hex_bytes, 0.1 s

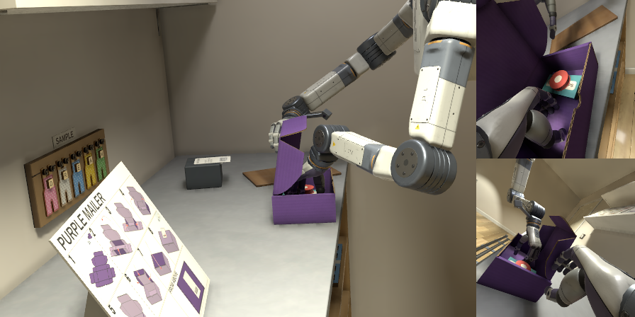R 114 419 1751, -18 80 -58, -23 -61 -76, 37, tips 15 20 124, 20 70 125, 4 74 125, -12 74 122, -27 76 110. L 149 518 1558, 1 100 0, 62 0 -78, 39, tips 15 -20 124, 21 -74 125, 4 -73 125, -12 -74 121, -27 -76 109. Base. Camera 1335, -2 23 97, 100 8 0

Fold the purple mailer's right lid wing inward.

8528378367C77698AA987800800800800800800800800800800800800800800800800800800800800800C0E800800800800800800800800800800800800800800800800800800
